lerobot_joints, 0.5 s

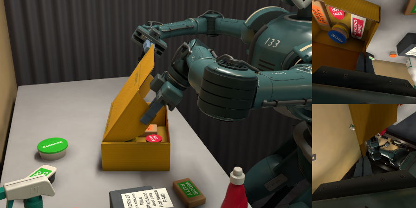R joints 79 65 -80 106 -5 51 57, 436 -116 266, -2 100 0, -83 -1 -56, 2. L joints 104 41 -98 131 62 -85 97, 437 118 153, 60 0 -80, -5 100 -3, 2. Torso joints 272. Base. Camera 399 991 577, 1 -91 -40, -100 -1 0
{"right_j1.pos": 78.9, "right_j2.pos": 65.0, "right_j3.pos": -80.3, "right_j4.pos": 105.6, "right_j5.pos": -5.4, "right_j6.pos": 50.8, "right_j7.pos": 57.0, "right_grip.pos": 1, "left_j1.pos": 104.4, "left_j2.pos": 40.7, "left_j3.pos": -97.8, "left_j4.pos": 131.5, "left_j5.pos": 62.5, "left_j6.pos": -85.2, "left_j7.pos": 96.6, "left_grip.pos": 2, "t1.pos": 272.0, "forward.pos": 0.0, "left.pos": 0.0, "turn_left.pos": 0.0}

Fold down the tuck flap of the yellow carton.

{"right_j1.pos": 78.8, "right_j2.pos": 65.2, "right_j3.pos": -80.1, "right_j4.pos": 105.8, "right_j5.pos": -5.3, "right_j6.pos": 50.5, "right_j7.pos": 56.6, "right_grip.pos": 0, "left_j1.pos": 104.1, "left_j2.pos": 41.2, "left_j3.pos": -97.7, "left_j4.pos": 131.6, "left_j5.pos": 62.7, "left_j6.pos": -84.5, "left_j7.pos": 96.3, "left_grip.pos": 22, "t1.pos": 272.0, "forward.pos": 0.1, "left.pos": -0.1, "turn_left.pos": 0.0}
